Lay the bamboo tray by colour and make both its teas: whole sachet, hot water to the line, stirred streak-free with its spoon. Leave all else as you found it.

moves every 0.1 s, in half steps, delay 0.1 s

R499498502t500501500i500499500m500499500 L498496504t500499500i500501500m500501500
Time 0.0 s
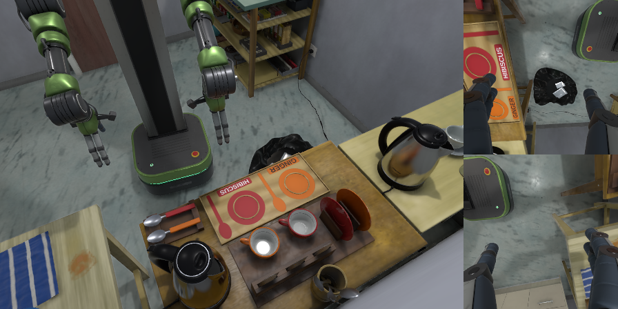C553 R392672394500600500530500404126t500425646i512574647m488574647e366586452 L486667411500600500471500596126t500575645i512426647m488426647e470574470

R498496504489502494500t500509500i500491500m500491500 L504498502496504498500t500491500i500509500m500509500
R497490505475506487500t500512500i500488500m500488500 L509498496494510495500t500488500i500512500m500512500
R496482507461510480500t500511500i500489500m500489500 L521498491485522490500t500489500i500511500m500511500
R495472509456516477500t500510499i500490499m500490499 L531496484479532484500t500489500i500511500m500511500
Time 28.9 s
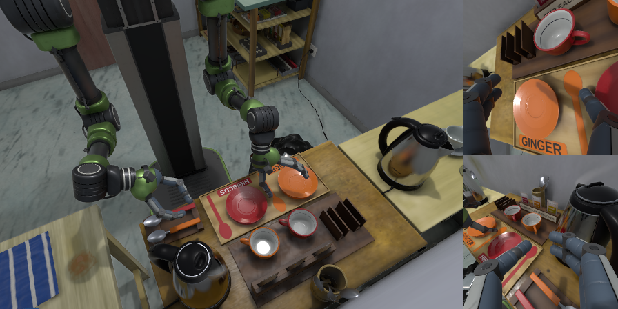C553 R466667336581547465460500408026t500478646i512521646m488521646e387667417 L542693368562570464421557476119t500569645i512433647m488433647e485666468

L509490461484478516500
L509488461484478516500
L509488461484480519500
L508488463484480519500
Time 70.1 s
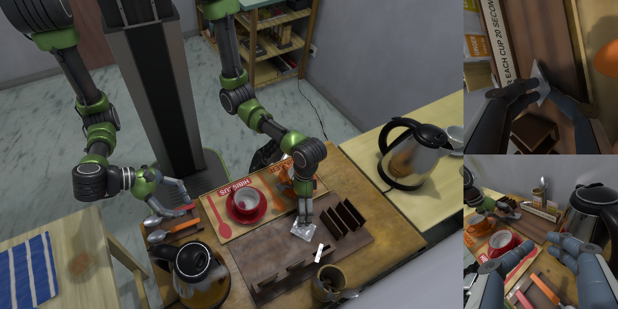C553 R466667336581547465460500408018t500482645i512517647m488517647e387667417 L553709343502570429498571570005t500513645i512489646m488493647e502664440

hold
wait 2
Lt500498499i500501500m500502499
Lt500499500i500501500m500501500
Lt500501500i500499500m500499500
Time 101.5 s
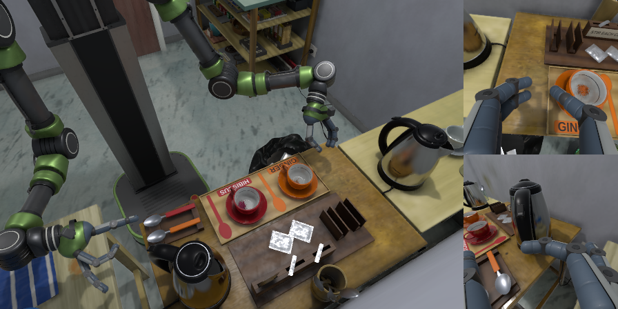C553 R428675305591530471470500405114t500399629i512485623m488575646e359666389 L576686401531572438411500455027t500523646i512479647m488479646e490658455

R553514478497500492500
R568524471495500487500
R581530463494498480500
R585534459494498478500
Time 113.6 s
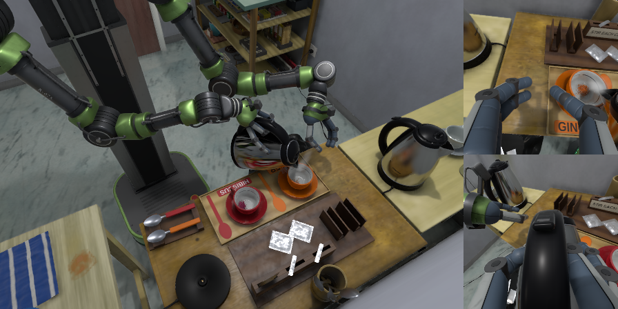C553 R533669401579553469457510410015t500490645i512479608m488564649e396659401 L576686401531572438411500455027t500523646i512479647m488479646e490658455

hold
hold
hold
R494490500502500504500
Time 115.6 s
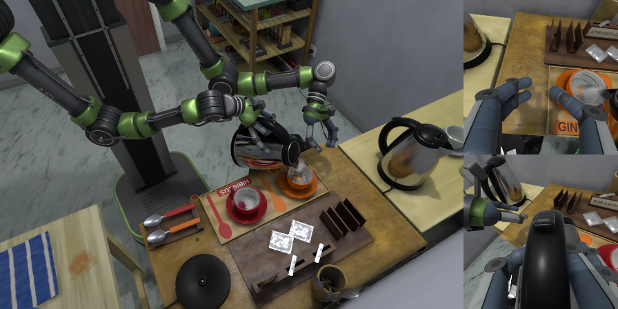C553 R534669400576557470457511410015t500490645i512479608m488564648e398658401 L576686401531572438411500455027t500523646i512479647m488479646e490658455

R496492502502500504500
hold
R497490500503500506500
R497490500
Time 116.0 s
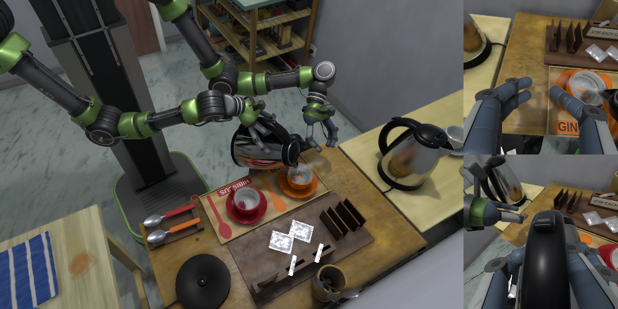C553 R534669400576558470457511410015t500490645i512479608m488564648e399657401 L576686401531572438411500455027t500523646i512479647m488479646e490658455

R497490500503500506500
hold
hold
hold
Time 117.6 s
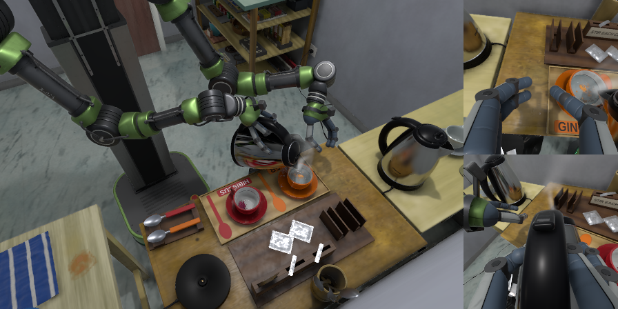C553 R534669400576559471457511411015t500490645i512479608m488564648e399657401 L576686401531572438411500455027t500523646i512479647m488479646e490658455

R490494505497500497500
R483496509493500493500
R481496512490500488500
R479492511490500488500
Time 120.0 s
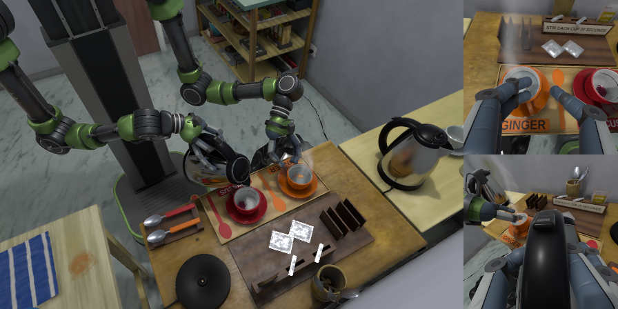C553 R490668382579549464454509412015t500490645i512479608m488564648e357667401 L541685383526572436407500462027t500523646i512479647m488479646e465666455

L434496471497504500500
L461496483
R496494502
L493496499500502500500
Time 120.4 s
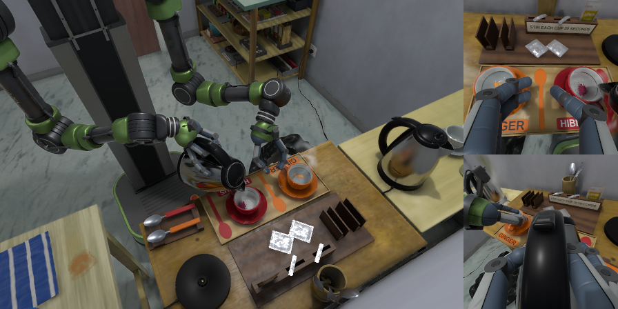C553 R487669379578551464453510412015t500490645i512479608m488564648e354667401 L531685378525572435407500464027t500523646i512479647m488479646e458667457

hold
hold
hold
hold
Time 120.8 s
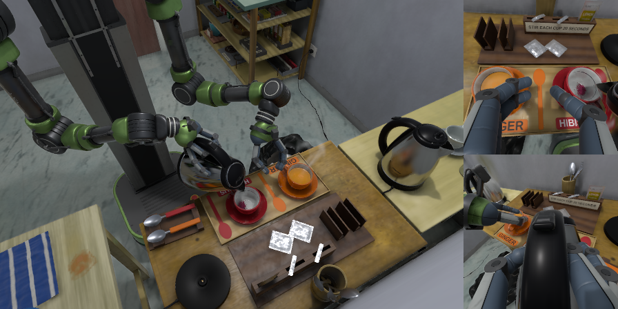C553 R487669379578551464453510412015t500490645i512479608m488564648e354667401 L530685378525572435406500465027t500523646i512479647m488479646e458667457

hold
hold
R497494500503500506500 L497498500
R499494499506500511500
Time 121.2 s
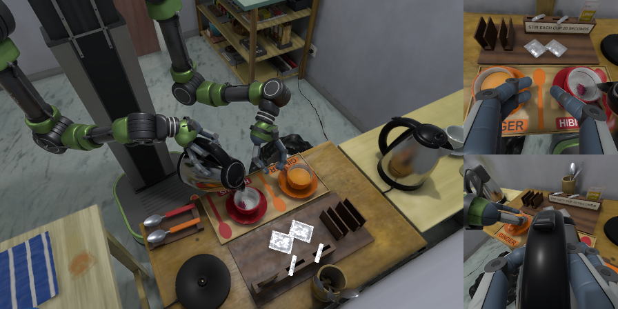C553 R487669379578551464453510412015t500490645i512479608m488564648e354667401 L530685378525572435406500465027t500523646i512479647m488479646e458667457

R501492496509500514500
R504490496510500515500
hold
hold
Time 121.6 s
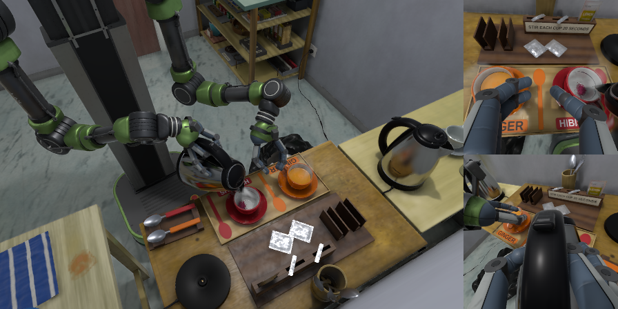C553 R488669379575556466453511413015t500490645i512479608m488564648e357667401 L530685378525572435406500465027t500523646i512479647m488479646e458667457

hold
hold
hold
hold
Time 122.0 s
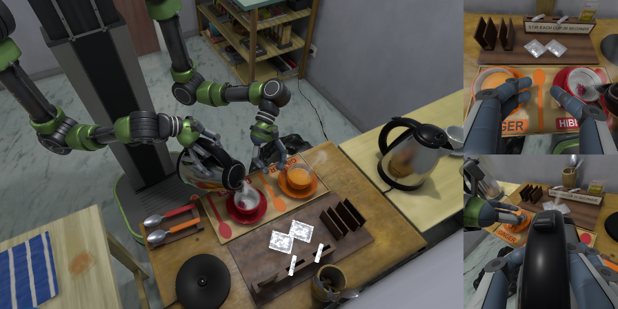C553 R488669378575557466453511413015t500490645i512479608m488564648e359667400 L530685378525572435406500465027t500523646i512479647m488479646e458667457

R496494502
hold
R497494503
hold
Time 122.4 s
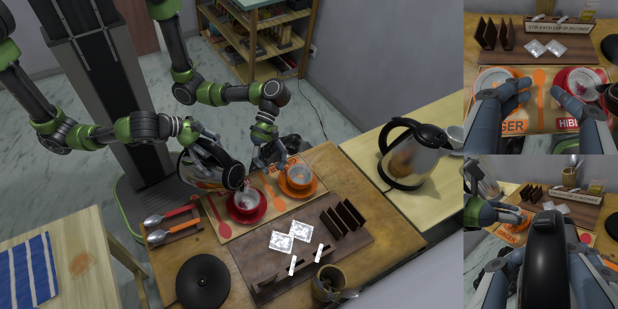C553 R488669378575557467453511413015t500490645i512479608m488564648e359667400 L530685378525572435406500465027t500523646i512479647m488479646e458667457

R496494502502500504500
hold
hold
hold
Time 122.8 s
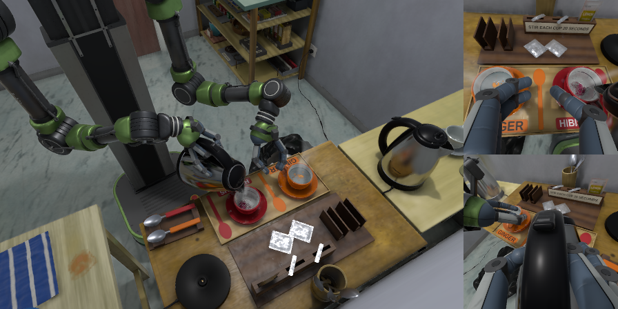C553 R489669378575558467452511413015t500490645i512479608m488564648e359667400 L530685378525572435406500465027t500523646i512479647m488479646e458667457

R497492500503500506500
hold
R500490500504500507500
R500490500503500508500
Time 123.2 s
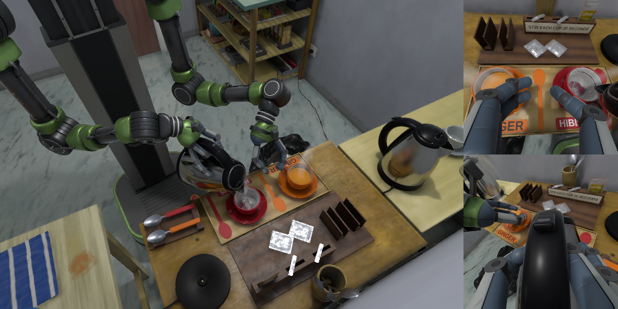C553 R489669378574558467452511413015t500490645i512479608m488564648e359667400 L530685378525572435406500465027t500523646i512479647m488479646e458667457

hold
R497492500503500506500
hold
R496492502
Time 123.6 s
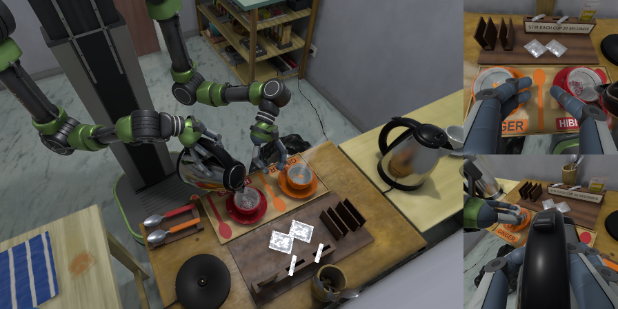C553 R489668378573560468452511413015t500490645i512479608m488564648e361667400 L530685378525572435406500465027t500523646i512479647m488479646e458667457

hold
hold
hold
R497490500503500506500
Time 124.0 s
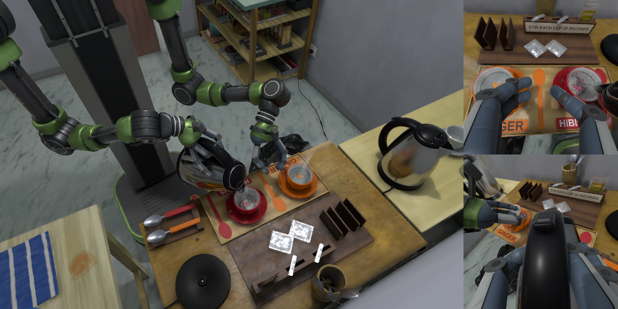C553 R489668378573560468452511413015t500490645i512479608m488564648e361667400 L530685378525572435406500465027t500523646i512479647m488479646e458667457

R499490499503500508500
hold
R497490500
hold
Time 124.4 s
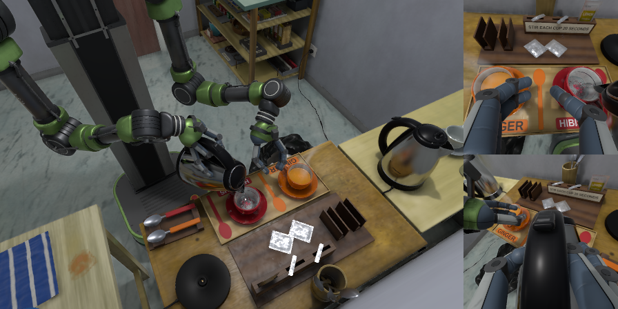C553 R490668378572562468452511413015t500490645i512479608m488564648e363667399 L530685378525572435406500465027t500523646i512479647m488479646e458667457

R496492502
hold
hold
hold
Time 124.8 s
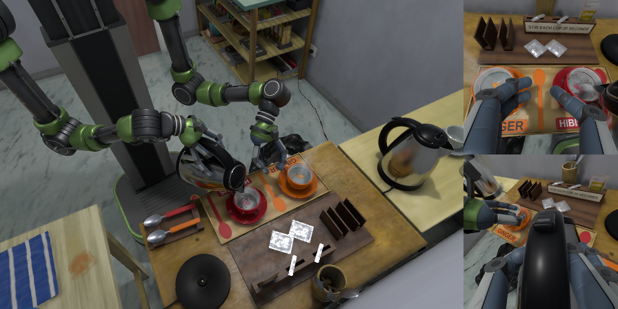C553 R490668378572562468452511413015t500490645i512479608m488564648e363667399 L530685378525572435406500465027t500523646i512479647m488479646e458667457

R497492500503500506500
R497490500
hold
R497490500503500506500
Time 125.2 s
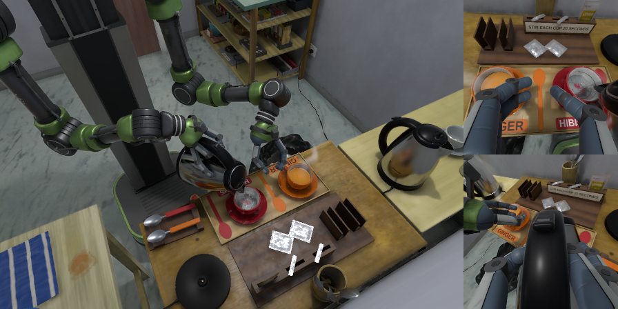C553 R490668377571563469452511413015t500490645i512479608m488564648e363667399 L530685378525572435406500465027t500523646i512479647m488479646e458667457

R496492502
hold
hold
hold
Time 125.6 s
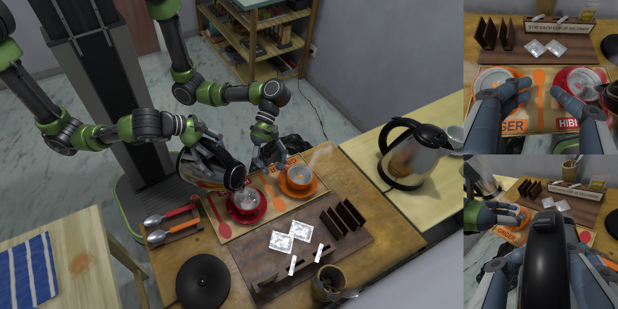C553 R490667377571563469452512413015t500490645i512479608m488564648e364667399 L530685378525572435406500465027t500523646i512479647m488479646e458667457

hold
R497492500
R499490499503500506500
hold
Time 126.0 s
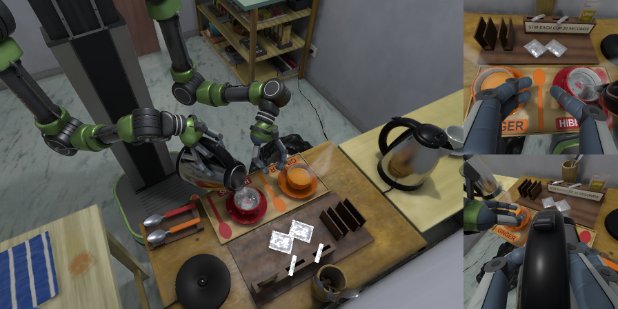C553 R490667377571563469452512413015t500490645i512479608m488564648e364667399 L530685378525572435406500465027t500523646i512479647m488479646e458667457

hold
hold
hold
R497492503503500506500
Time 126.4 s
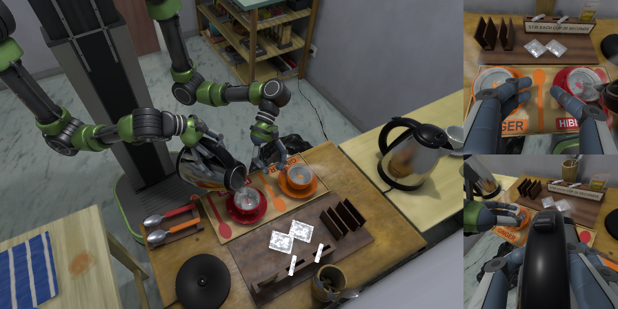C553 R490667377570564469452512413015t500490645i512479608m488564648e365667399 L530685378525572435406500465027t500523646i512479647m488479646e458667457

R499492501
hold
hold
R496492502
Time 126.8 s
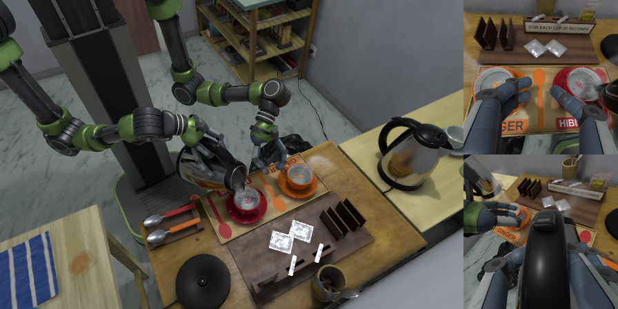C553 R491667377570565470451512413015t500490645i512479608m488564648e366666398 L530685378525572435406500465027t500523646i512479647m488479646e458667457

hold
hold
hold
hold
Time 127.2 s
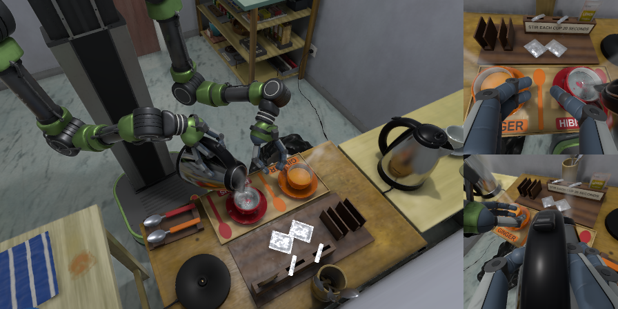C553 R491667377570565470451512413015t500490645i512479608m488564648e366666398 L530685378525572435406500465027t500523646i512479647m488479646e458667457

hold
R494494503
R489502506497500497500
R482508511494500492500
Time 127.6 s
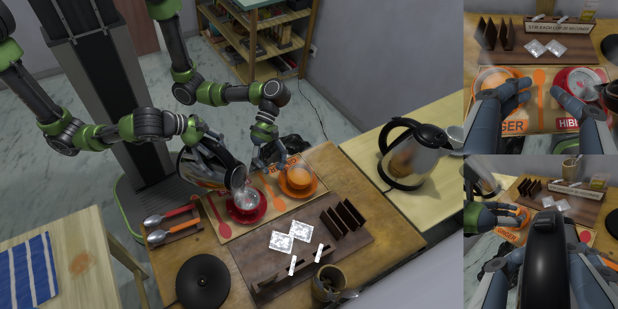C553 R491667377570565470451512413015t500490645i512479608m488564648e366666398 L530685378525572435406500465027t500523646i512479647m488479646e458667457

R479510513490500488500
R481504512491500489500
R486498509493500493500
hold
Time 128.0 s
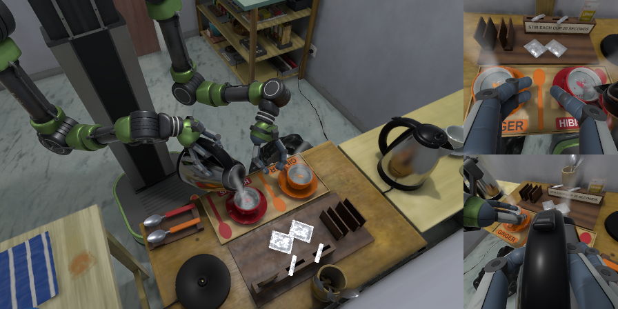C553 R488669379575557466452511413015t500490645i512479608m488564648e359667400 L530685378525572435406500465027t500523646i512479647m488479646e458667457

hold
hold
R496494502
hold
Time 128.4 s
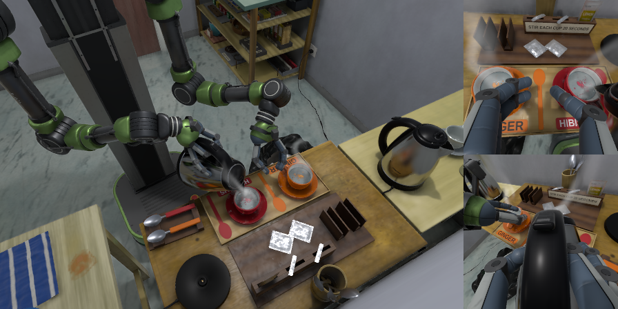C553 R488669379575556465452510413015t500490645i512479608m488564648e357667401 L530685378524572435406500465027t500523646i512479647m488479646e458667457

hold
hold
hold
hold
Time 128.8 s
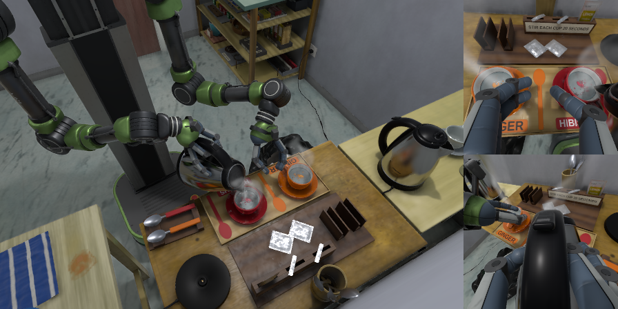C553 R488669379575556465452510413015t500490645i512479608m488564648e357667401 L530685378525572435406500465027t500523646i512479647m488479646e458667457

hold
R490488505496500496500
R483478509488500486500
R466460512478498471500
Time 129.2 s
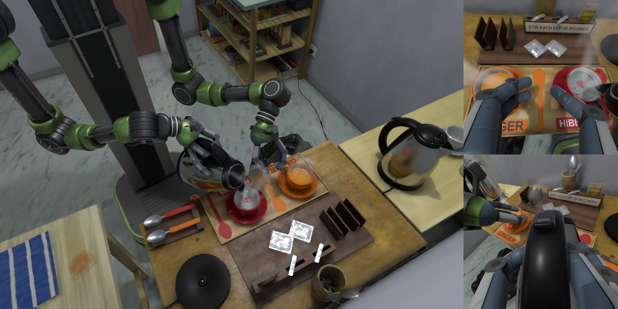C553 R488669379576554465453510412015t500490645i512479608m488564648e357667401 L530685378524572435406500465027t500523646i512479647m488479646e458667457

R448444512470498459500
R424440500466496452500
R405440485464496450500
R397452467463494452500 L494498500498502496500
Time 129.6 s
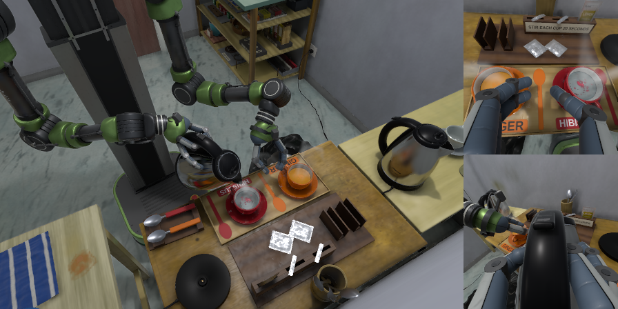C553 R480660380587527459456506410015t500490645i512479608m488564648e343666403 L530685378524572435406500465027t500523646i512479647m488479646e458667457

R395464451464494453500 L490498499498508487500
R398476443467492456500 L486498498499512480500
R410486418470492456500 L479498496499522463500
R427496391472488454500 L467498494498534446500
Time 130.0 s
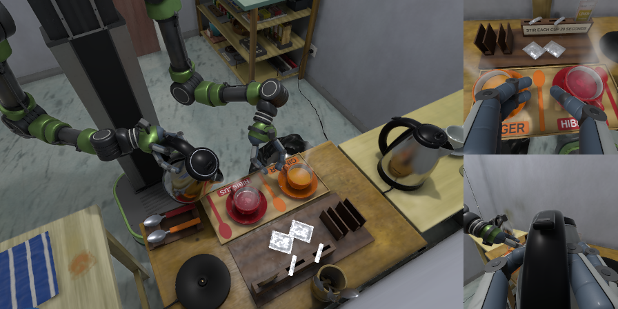C553 R463655372592496461461500408015t500490645i512479608m488564648e327661413 L529685378527570434405507469027t500523646i512479647m488479646e456667457

R454510364476488458500 L456496492498550427500
R478520348479486464500 L450496489499562414500
R496526340483486471500 L446494488501570408500
R503528339484484474500 L446494488504576408500
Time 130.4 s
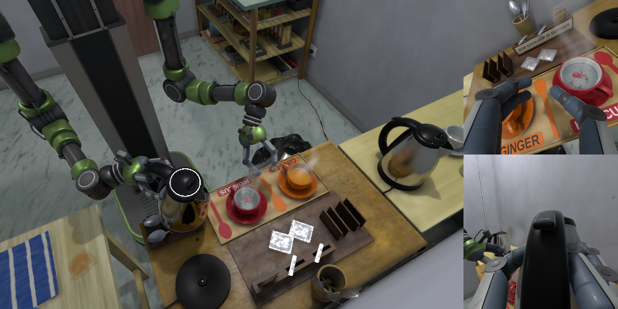C553 R455657351591471470467497406015t500490645i512479608m488564648e341664419 L523684376533556424411546495027t500523646i512479647m488479646e449667461

R510530340486486476500 L446492488507582411500
R516530345487488479500 L447492489508586412500
R529528358490492485500 L447492489511588415500
R538524374 L450492489514588417500
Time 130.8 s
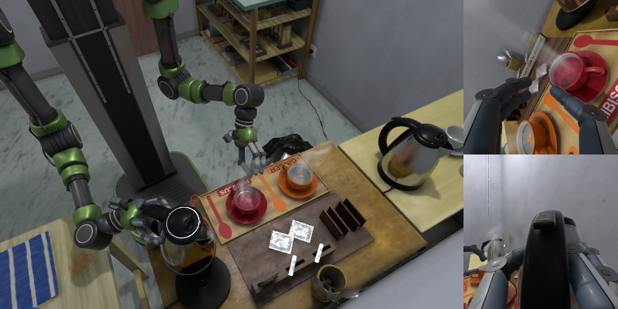C553 R457663324589458479475494403015t500490645i512479608m488564648e360667396 L514683373520545413452582531027t500523646i512479647m488479646e444666465

R537526411 L451490487517590420500
R526528445 L454490487520592423500
R513522477 L454488487522594424500
L454488487523594426500
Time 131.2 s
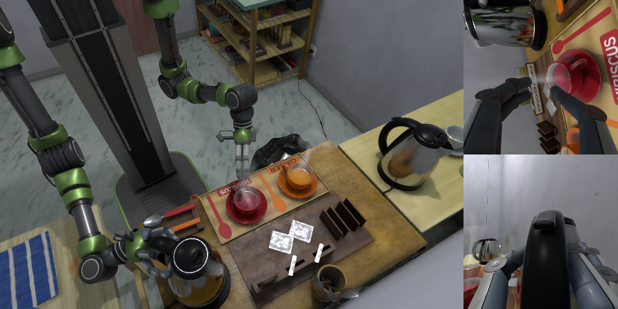C553 R463669309588456481476493403015t500490645i512479608m488564648e371662375 L505682371496550413515586549027t500523646i512479647m488479646e444666466

L453488486526594428500
L454490485529594428500
L454490485532594431500
R500494503 L454490485533594432500
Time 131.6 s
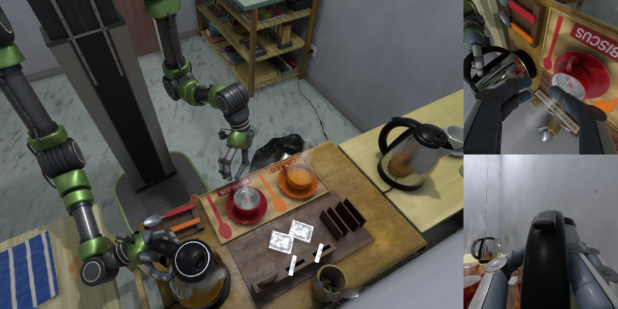C553 R463670308588457481476493403015t500490645i512479608m488564648e372662373 L497681368477568431571561536027t500523646i512479647m488479646e448667463

L454488485536594432500
L454488485537594434500
L456490486538588439500
L460492487535578445500
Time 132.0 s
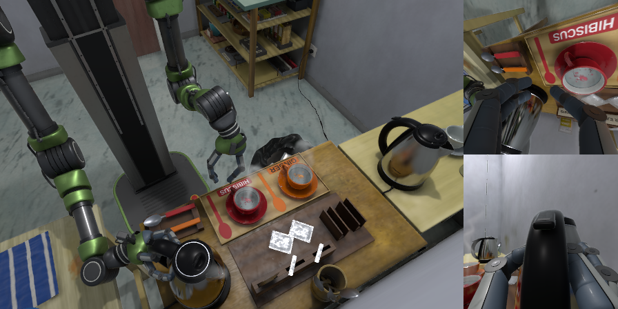C553 R463670308588457481476493403015t500490645i512479608m488564648e372662374 L490680366478589461597523497027t500523646i512479647m488479646e452667458

L467494491530562457500
L476494494522546468500
L484496499513528480500
hold
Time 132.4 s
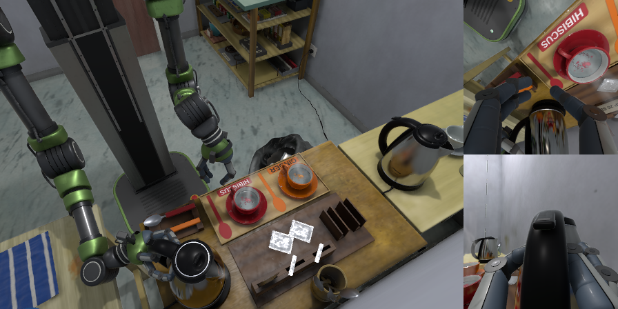C553 R463670308588457481476493403015t500490645i512479608m488564648e372662374 L485679364491598482594502465027t500523646i512479647m488479646e453667453

L497498503
hold
hold
hold
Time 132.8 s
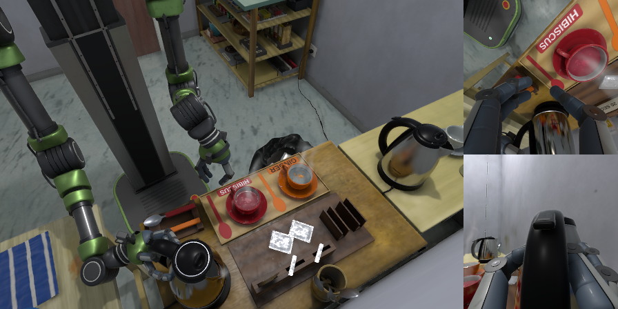C553 R463670308588457481476493403015t500490645i512479608m488564648e372662374 L485679365494599484592500462027t500523646i512479647m488479646e452667453

hold
L500500503
hold
hold
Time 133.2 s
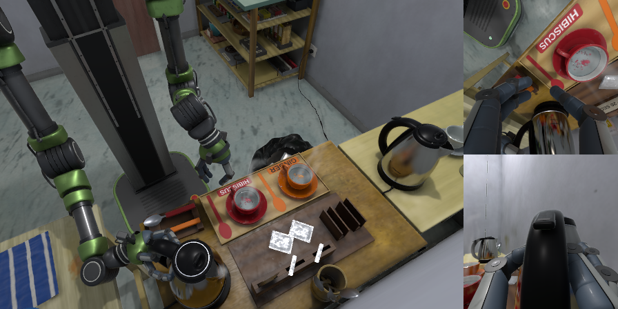C553 R463670308588457481476493403015t500490645i512479608m488564648e372662374 L485679364494599484592500462027t500523646i512479647m488479646e452667453

L499498504
hold
hold
hold
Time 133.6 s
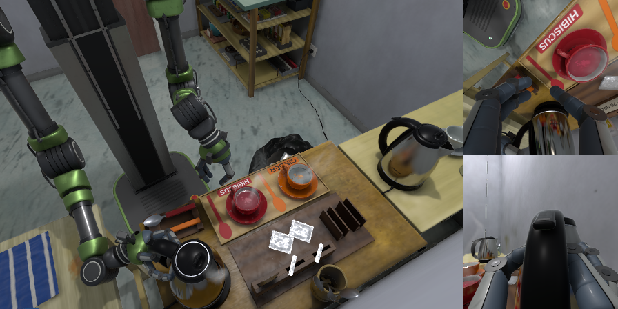C553 R463670308588457481476493403015t500490645i512479608m488564648e372662374 L485679365493599484592500462027t500523646i512479647m488479646e452667453

hold
hold
hold
hold
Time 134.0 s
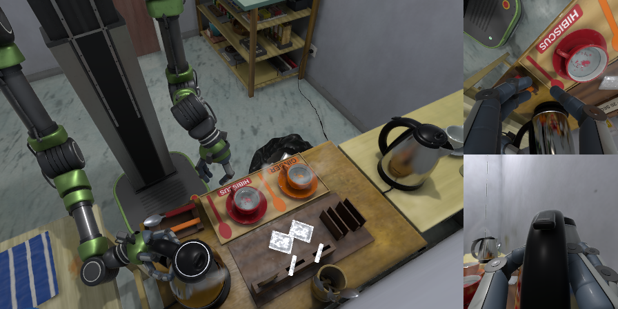C553 R463670308588457481476493403015t500490645i512479608m488564648e372662374 L485679365493599484592500462027t500523646i512479647m488479646e452667453

hold
R500496503496500493500
R500502503494500489500
R500508503
